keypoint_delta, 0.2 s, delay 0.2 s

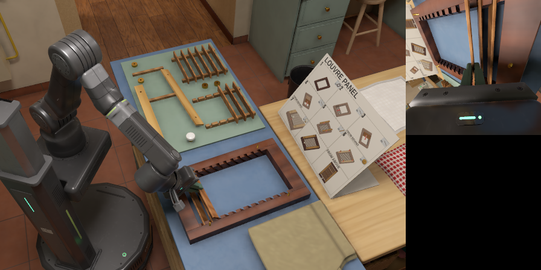R -12 1055 667, 56 76 32, -71 64 -29, 5. Base. Camera 2001, 0 76 65, 100 0 0

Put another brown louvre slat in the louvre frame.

R506507502498504494505498497 B500500500
